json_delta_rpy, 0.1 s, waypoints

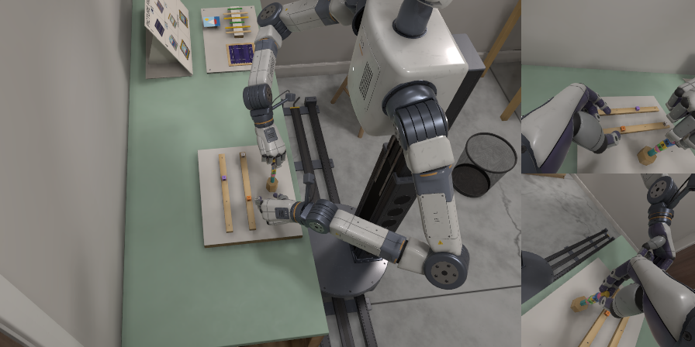R 340 -3 188, 0 -1 -100, -30 95 0, 4, tips 15 37 124, 23 56 126, 7 57 125, -10 41 59, -21 41 53. L 381 132 192, 7 -74 -67, -100 -10 0, 20, tips 15 -22 124, 15 -71 126, 6 -43 74, -10 -41 66, -21 -39 59. Base. Camera 541 828 1388, -10 -55 -83, -99 14 3

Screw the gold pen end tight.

{"right": {"position": {"x": -1.4, "y": 0.6, "z": 0.7}, "rotation": {"roll": 0.2, "pitch": 0.0, "yaw": -27.3}, "grip": 0.00, "thumb": {"thumb_x": 1.4, "thumb_y": 13.6, "thumb_z": -4.6}, "index": {"index_x": -1.0, "index_y": -6.3, "index_z": -2.2}, "middle": {"middle_x": -0.5, "middle_y": -6.4, "middle_z": -2.9}, "ring": {"ring_x": 0.0, "ring_y": 1.1, "ring_z": -2.1}, "little": {"little_x": 0.5, "little_y": 0.0, "little_z": 0.0}}, "left": {"position": {"x": -0.2, "y": -0.4, "z": -0.3}, "thumb": {"thumb_x": -0.1, "thumb_y": -0.1, "thumb_z": 0.0}, "index": {"index_x": -0.2, "index_y": 0.5, "index_z": 0.0}, "middle": {"middle_x": -0.1, "middle_y": -0.2, "middle_z": 0.3}, "ring": {"ring_x": -0.1, "ring_y": 0.1, "ring_z": -1.4}, "little": {"little_x": 0.3, "little_y": 0.0, "little_z": 0.1}}, "base": {"forward": -0.1, "left": -0.3, "turn_left": 0.0}}
